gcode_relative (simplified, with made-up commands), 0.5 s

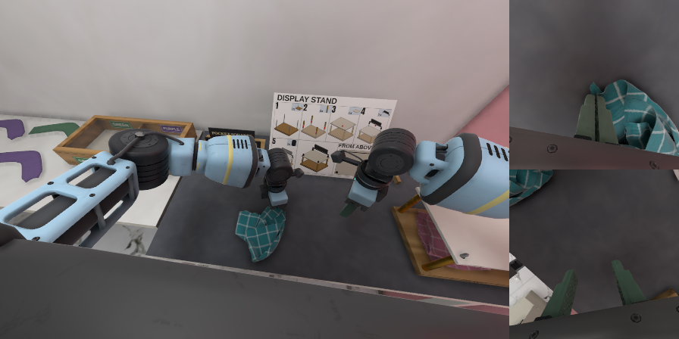R 431 -212 934, 0 2 -100, 91 -42 -1, 48. L 468 -8 817, -1 -1 -100, -94 -35 1, 2. Base. Head 8 50. Camera 145 11 1388, 64 9 -77, 14 -99 0

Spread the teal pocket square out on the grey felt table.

T1 G91 G1 X2.3 Y16.6 Z12.6 A10.8 B-3.8 C2.8 S47.9
T2 G91 G1 X-4.4 Y9.5 Z96.4 A0.2 B0.5 C0.1 S0.0
